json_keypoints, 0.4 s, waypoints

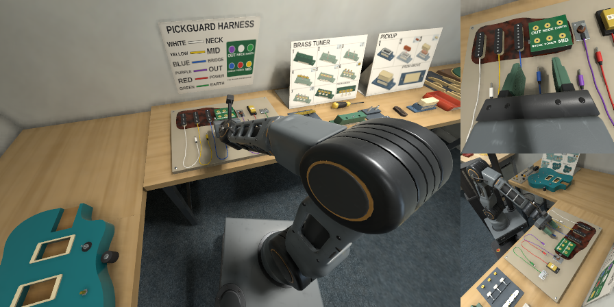R 503 220 62, 84 25 -48, 28 -96 0, 50. Base. Camera 15 170 493, 61 3 -79, 4 -100 0
{"arm": {"points": [401.6, 189.6, 118.8, 493.0, 252.9, 61.8, 512.6, 186.1, 61.5]}, "base": [0.0, 0.0, 0.000]}

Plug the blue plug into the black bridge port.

{"arm": {"points": [404.3, 190.6, 114.3, 494.8, 254.0, 56.0, 514.6, 187.2, 55.6]}, "base": [0.1, 0.0, 0.000]}
